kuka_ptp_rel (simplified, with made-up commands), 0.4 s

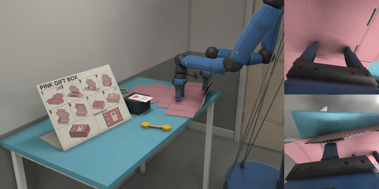R joints -23 -5 105 -3 -93 23, 411 -87 40, 15 0 -99, 0 100 0, 0. L joints -21 21 68 0 -89 22, 529 39 15, 0 0 -100, -1 100 0, 80. Torso joints 717. Base. Camera 95 1749 697, 34 -87 -35, -93 -36 -2

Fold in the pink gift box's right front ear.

R: PTP_REL {A1 -0.13, A2 0.01, A3 -0.15, A4 -0.02, A5 0.13, A6 0.14}
R: GRIP(0.1)
L: GRIP(80.0)
